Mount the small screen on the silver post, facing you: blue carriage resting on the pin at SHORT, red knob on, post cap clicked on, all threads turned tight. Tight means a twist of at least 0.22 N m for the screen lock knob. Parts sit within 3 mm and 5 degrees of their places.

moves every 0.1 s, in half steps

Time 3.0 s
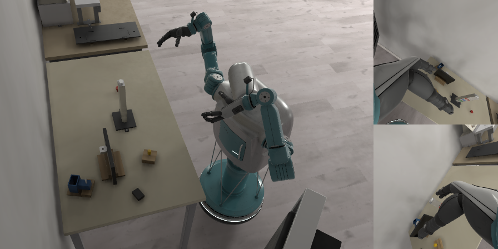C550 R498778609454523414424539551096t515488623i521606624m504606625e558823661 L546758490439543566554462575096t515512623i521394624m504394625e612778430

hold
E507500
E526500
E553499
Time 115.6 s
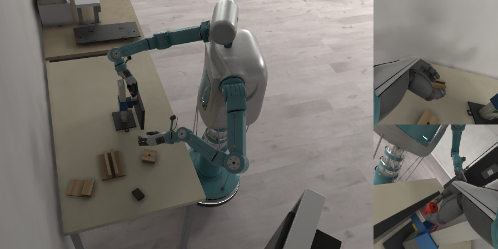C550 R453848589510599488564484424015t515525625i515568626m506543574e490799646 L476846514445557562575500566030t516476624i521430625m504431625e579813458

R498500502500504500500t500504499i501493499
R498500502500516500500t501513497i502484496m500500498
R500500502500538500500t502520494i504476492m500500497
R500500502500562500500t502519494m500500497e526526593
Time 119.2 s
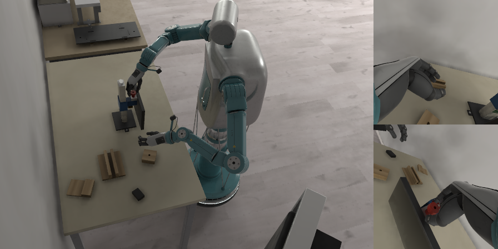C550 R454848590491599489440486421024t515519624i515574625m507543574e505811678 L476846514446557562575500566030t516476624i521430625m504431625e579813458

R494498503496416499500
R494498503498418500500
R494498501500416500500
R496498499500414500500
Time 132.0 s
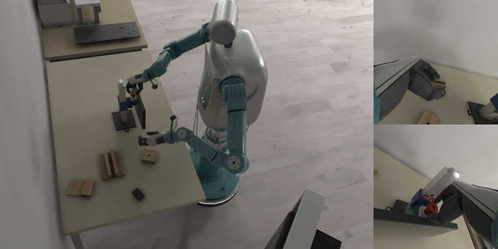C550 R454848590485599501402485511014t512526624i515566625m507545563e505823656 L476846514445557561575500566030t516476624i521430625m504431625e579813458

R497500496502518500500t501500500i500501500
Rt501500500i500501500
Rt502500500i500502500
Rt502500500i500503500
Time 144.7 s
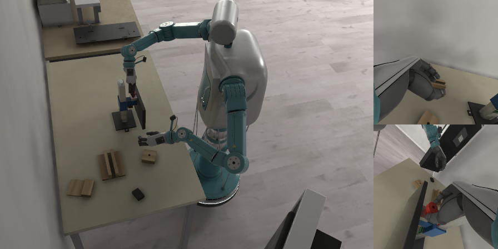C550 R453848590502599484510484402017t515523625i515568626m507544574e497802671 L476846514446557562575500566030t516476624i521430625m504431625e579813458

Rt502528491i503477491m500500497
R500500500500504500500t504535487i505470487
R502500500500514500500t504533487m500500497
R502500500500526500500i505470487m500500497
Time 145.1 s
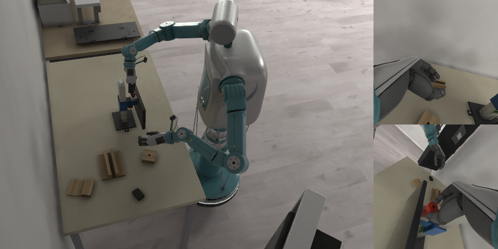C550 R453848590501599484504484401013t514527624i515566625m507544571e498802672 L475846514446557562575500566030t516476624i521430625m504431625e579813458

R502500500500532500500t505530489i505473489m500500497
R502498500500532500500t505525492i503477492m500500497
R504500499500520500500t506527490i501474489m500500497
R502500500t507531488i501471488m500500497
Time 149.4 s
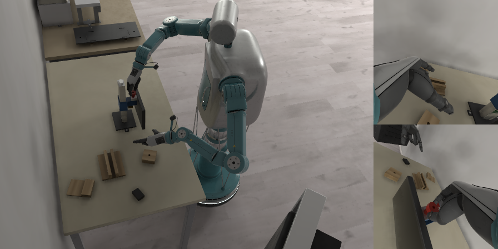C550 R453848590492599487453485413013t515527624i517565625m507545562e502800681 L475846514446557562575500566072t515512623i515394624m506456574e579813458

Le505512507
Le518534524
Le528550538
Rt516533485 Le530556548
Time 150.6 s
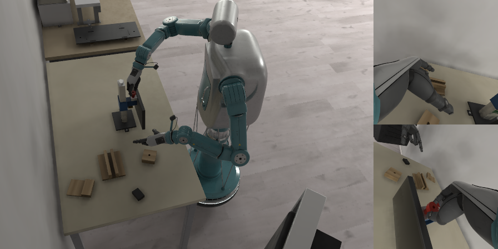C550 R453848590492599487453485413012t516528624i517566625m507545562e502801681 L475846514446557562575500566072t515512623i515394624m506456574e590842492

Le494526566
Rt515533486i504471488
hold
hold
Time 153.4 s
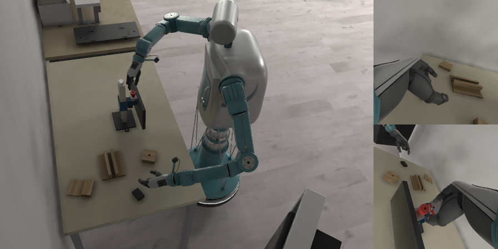C550 R453838595492599487452484414025t516519625i516574626m506544571e503796685 L481871468446557562575500566036t515490625i516420625m506456574e593826470

R489498587 L511546415t500497500i500503500m500501500e467532523
R489502597 L509542426i500497500m500500501e459528521
R489502601 L504540447t500499500
R489500599 L497540468
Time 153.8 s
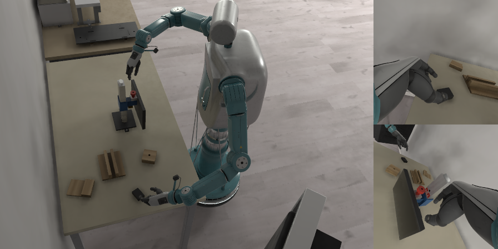C550 R451838615492599486452484414024t516519624i515574626m507543574e512793697 L482880452445556562575500566033t515487625i515420625m506457575e585832475

R490500593 L488534490
R492500580 L485526506
R493502560 L491516507
R494500539
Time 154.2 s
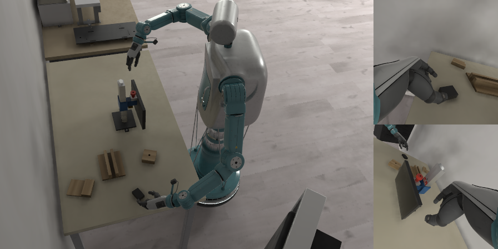C550 R449838632492599486452484414024t516519624i515574626m507543574e519791703 L480886452445557562575500566034t515487624i515419625m506457575e579834477

R497500519
hold
hold
hold
hold
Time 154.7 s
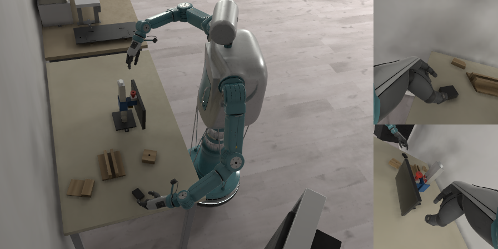C550 R449838634492599486452484414024t516519624i515574626m507543574e520790704 L480886452446557561575500566034t515487624i515419625m506457575e579834477

L490514512
L480532525500498500500
L471546537
L467548537t500497500i500503500
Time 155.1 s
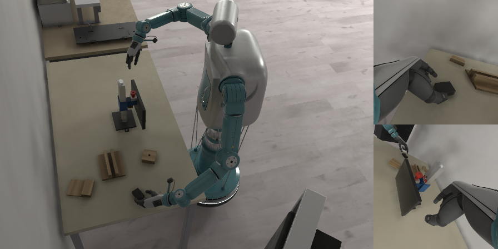C550 R449838634492599486452484414024t516519624i515574626m507543574e520790704 L476893458445557561574500567034t515487624i515419625m506457575e575837481

L470540531t500495500i500505500
L479528523498500498500t500495500
L490514512t500496500i500505500
Lt500496500i500505500
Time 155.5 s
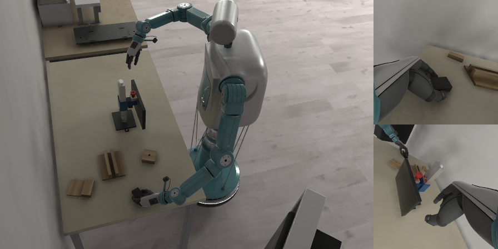C550 R449838634492599486452484414024t516519624i515574626m507543574e520790704 L472898462445558561574500567026t515482624i516425625m506457575e568840485

Lt500496500i500505500
Lt500496500i500505500
Lt500496500i500505500
Lt500495499i500506499m500500499
Lt501482496i502517495m500500497
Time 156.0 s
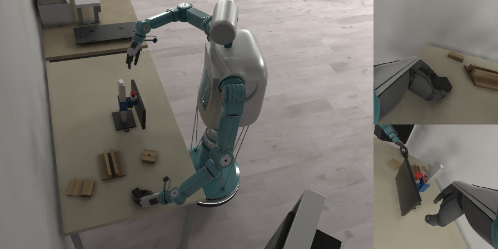C550 R449838634492599486452484414024t516519624i515574626m507543574e520790704 L472898462445558561574500567020t515479624i515430626m506457574e568840485

L500498500t503470491i504528490
L500482500t503467489i504531488m500500497
L500464500t503466488i504532488m500500497
L500458500m500500497
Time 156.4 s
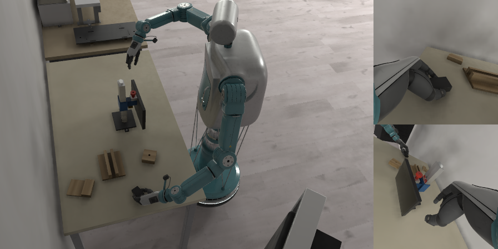C550 R449838634492599486452484414024t516519624i515574626m507543574e520790704 L472893462445558561574500567018t515477624i515431625m506456570e571839483

L500464502m500500497
L500480502i504533487m500500497
L500494500
Lm500500497
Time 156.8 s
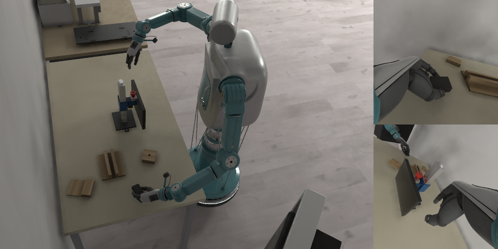C550 R449838634492599486452484414024t516519624i515574626m507543574e520790704 L472890462445558561574500567017t512476624i521431626m506456567e575837481

hold
Lt509468488i499533486m500500497
hold
L500498502
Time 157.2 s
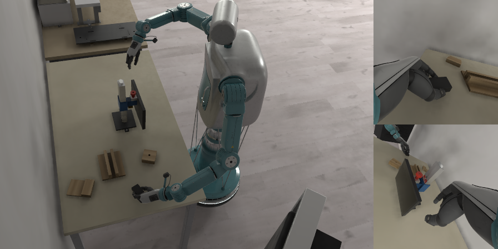C550 R449838634492599486452484414024t516519624i515574626m507543574e520790704 L472890462445558561574500567018t516477624i515431625m506456564e575837481

L496482513t507467488i505532487m500499499
L492464528500502500500
L487446545500506500500e527472465
L484436557500506500500t500467488e525462454
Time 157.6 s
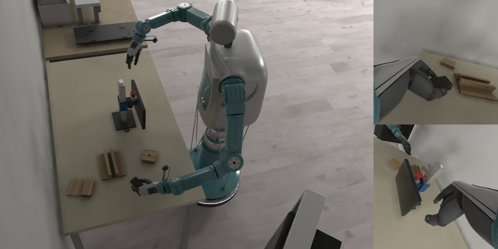C550 R449838634492599486452484414024t516519624i515574626m507543574e520790704 L470881469447558562576500565018t520477624i514431625m506455563e579834477

L482430568502506500500
L479426576502508502500
L478426580502508502500
L478430580502508500500
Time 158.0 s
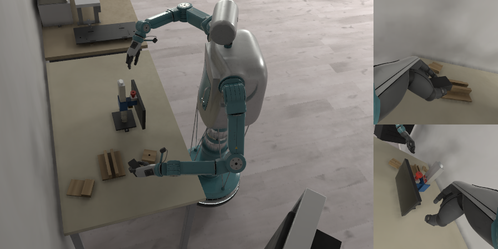C550 R449838634492599486452484414024t516519624i515574626m507543574e520790704 L466865486450558565579500561018t519477624i514431625m506455563e581830472

L476434581500508500500
L476438581500508500500t499467488
L477442585500508500500
L475442587502510500500
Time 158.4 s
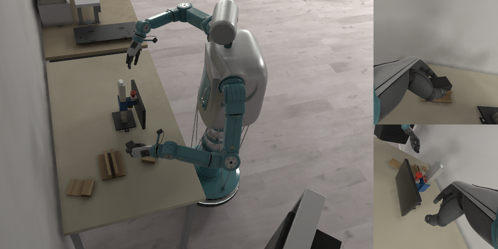C550 R449838634492599486452484414024t516519624i515574626m507543574e520790704 L461852504454558568583500556018t517477624i514431625m506455563e576836478

L475444587502510500500
L475444587500510500500
L475444589500510502500
L475444589500510502500
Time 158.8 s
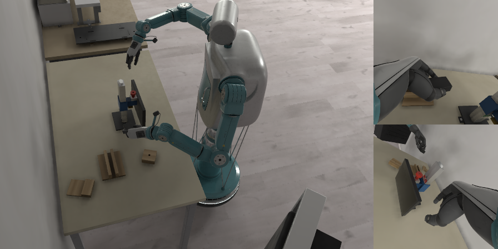C550 R449838634492599486452484414024t516519624i515574626m507543574e520790704 L456840523459557571587500550018t516477624i514431625m506455563e565840485

L475446589500508500500
L475444587500508500500
L475444587500510500500
L475444589500510500500
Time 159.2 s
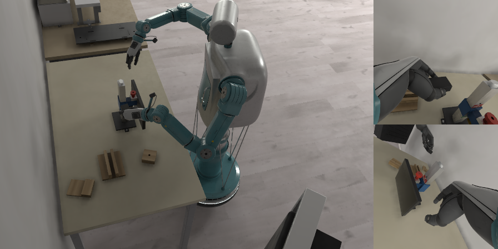C550 R449838634492599486452484414024t516519624i515574626m507543574e520790704 L450828542464557573590500544018t516477624i514431625m506455563e550841494

L475444589500508500500
L475446589500508500500
L475450591500510500500e429472539
L476454593502510500500t500467488i506533487e427456515
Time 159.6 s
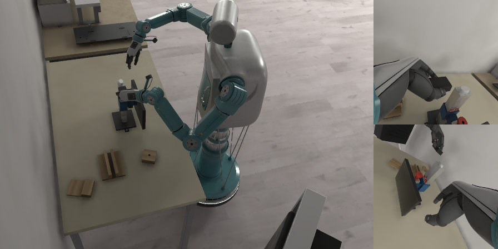C550 R449838634492599486452484414024t516519624i515574626m507543574e520790704 L445817562469558576593500538018t516477624i514431625m506455563e534836505

L474468593502510500500e432448502
L474484591500510500500e438448503
L478500578500508500500e452456501
L483514559500506500500e467468499
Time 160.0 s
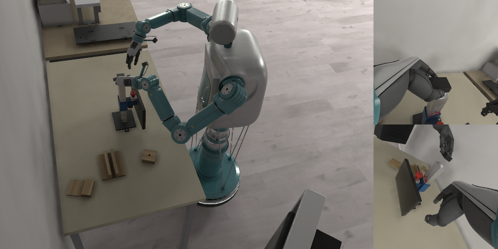C550 R449838634492599486452484414024t516519624i515574626m507543574e520790704 L440814581474558577595500532018t512476624i515431625m506455563e521826506

L489526534e488488500
L496530513t505468489e504504501
L501520504e508508501
hold
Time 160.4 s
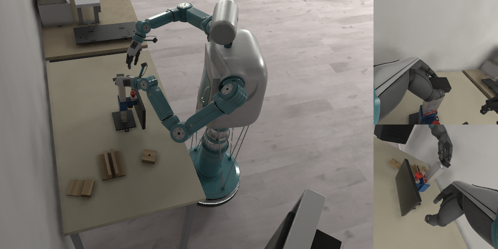C550 R449838634492599486452484414024t516519624i515574626m507543574e520790704 L440819584475558578595500531018t512477624i515431625m506455563e520825506

Lt506467489
hold
hold
hold
hold
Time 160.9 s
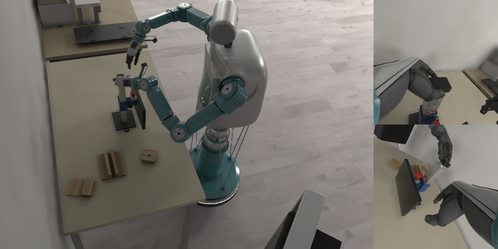C550 R449838634492599486452484414024t516519624i515574626m507543574e520790704 L440819584475558578595500531019t513477624i515431625m506455563e520825506

L500500498502498500500
L500502498504496497500
L500502500504494497500t506467488i505532487
L500502500504494497500
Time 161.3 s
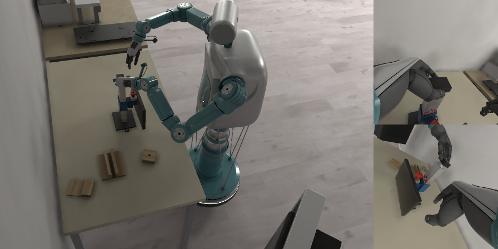C550 R449838634492599486452484414024t516519624i515574626m507543574e520790704 L439819584473556578594498534019t513477624i516431625m506455563e520826507

L500500498504496497500e498498498
L500500498502496498500e495492493
L500506498502496498500e497492490
L500512500e500496490
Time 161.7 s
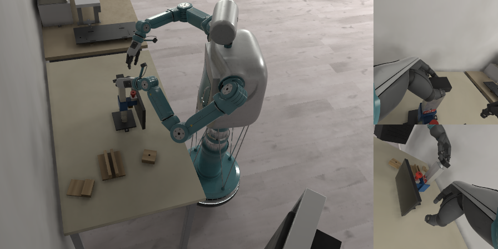C550 R449838634492599486452484414024t516519624i515574626m507543574e520790704 L439820583472555578593495537019t514477624i516431625m506455563e520825506

L500518500e503502493
L500520500
L500522500500502500500
L500520500500504500500t506467488
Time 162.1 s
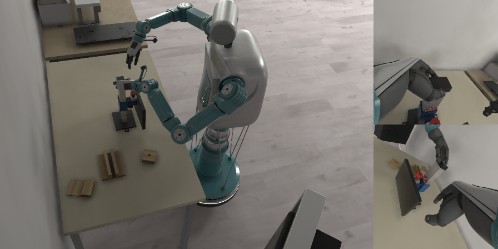C550 R449838634492599486452484414024t516519624i515574626m507543574e520790704 L440823583472555579593496536019t514477624i516431625m506455563e521826505

L498522500
L498528500498502498500
L498532500
L498536502
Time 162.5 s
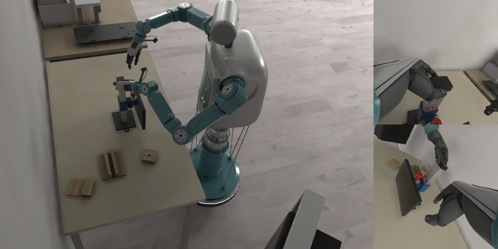C550 R449838634492599486452484414024t516519624i515574626m507543574e520790704 L440824583472554580594497534019t518478624i517432625m506455563e522826504

L498536502
L498532502
L499520504
L499508504
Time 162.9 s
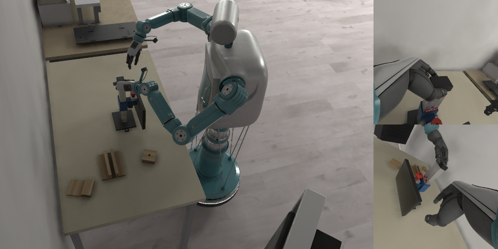C550 R449838634492599486452484414024t516519624i515574626m507543574e520790704 L440824583473555579594497534019t518478624i518432625m506455563e522826504

L499498504499496494500
L499490504499494496500
L498490502
hold
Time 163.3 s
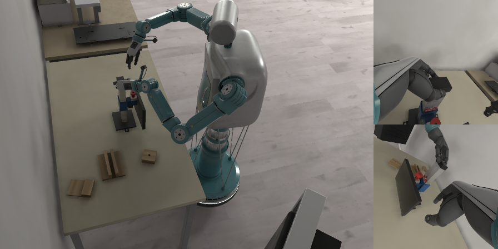C550 R449838634492599486452484414024t516519624i515574626m507543574e520790704 L439823583472556578593495537019t514478624i516432625m506455563e521826505

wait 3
L500494500t504482496i502517496
Lt501500500i500501500
Lt500501500i500499500
Lt500501500i500499500
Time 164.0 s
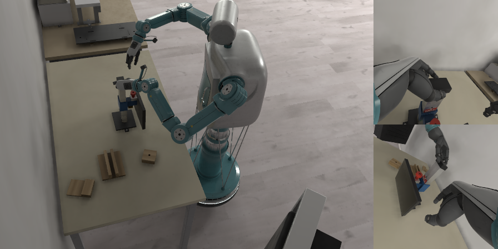C550 R449838634492599486452484414024t516519624i515574626m507543574e520790704 L439822583472555578593495537023t513480624i516430625m506455563e521826505

Lt501501500i501498500
Lt501502500i501498500
Lt502508500i500491500m500501504
Lt501507500i499492500m500502507
Lt501504500m500501508
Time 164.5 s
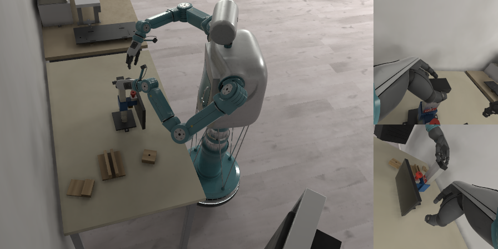C550 R449838634492599486452484414024t516519624i515574626m507543574e520790704 L439822583472555578593495537032t514486624i516422626m506457566e521826505

Lm500500506
Lm500499504
Lm500499503
Lt500499500
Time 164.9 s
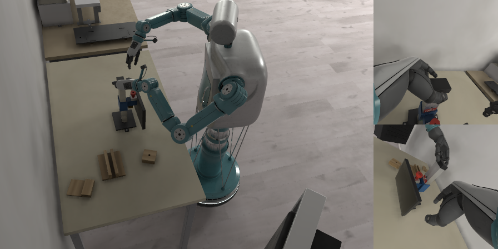C550 R449838634492599486452484414024t516519624i515574626m507543574e520790704 L439822583472555578593495537033t515487624i516420625m506456574e521826505

Lm500500501
L503494493
L507482483
L513470466t500506500i499494500e501486467
L519460453t500511500i499489500e503482455
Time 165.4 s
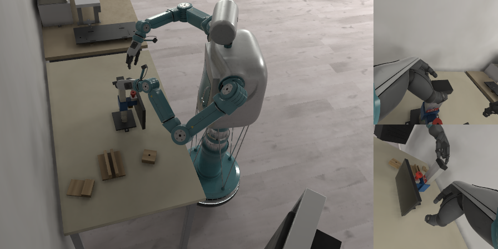C550 R449838634492599486452484414024t516519624i515574626m507543574e520790704 L441819579472555578593495537034t515487624i515419626m506456574e521825502

L527458441t501511500i500489500e512486446
L538464431t500507500e523490438
L542472431t500503500
L539478437
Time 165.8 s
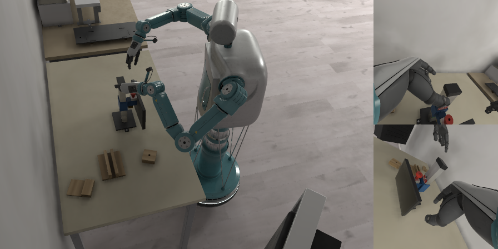C550 R449838634492599486452484414024t516519624i515574626m507543574e520790704 L448811565471555578593495537050t515498625i515408626m506456574e526822489

L531482451
L521488466
L513492480
hold
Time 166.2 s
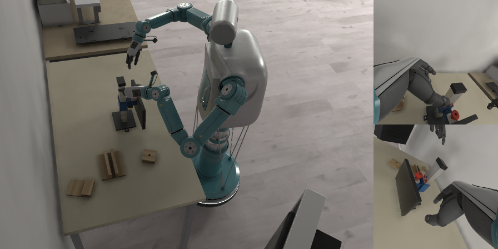C550 R449838634492599486452484414024t516519624i515574626m507543574e520790704 L453808557472555578593495537051t515498625i515408626m506456574e530821482

hold
hold
hold
hold
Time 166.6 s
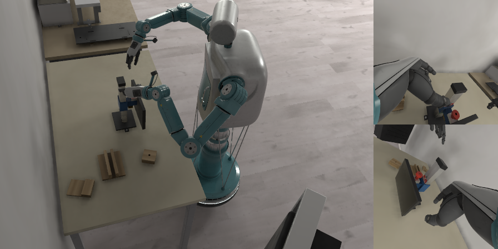C550 R449838634492599486452484414024t516519624i515574626m507543574e520790704 L454808557472556578593495537051t515498625i515408626m506456574e530821482

hold
hold
hold
hold
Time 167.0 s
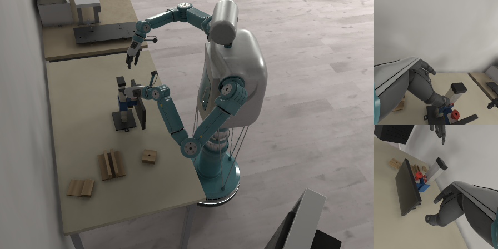C550 R449838634492599486452484414024t516519624i515574626m507543574e520790704 L453808557472555578593495537051t515498625i515408626m506456574e530821482

done
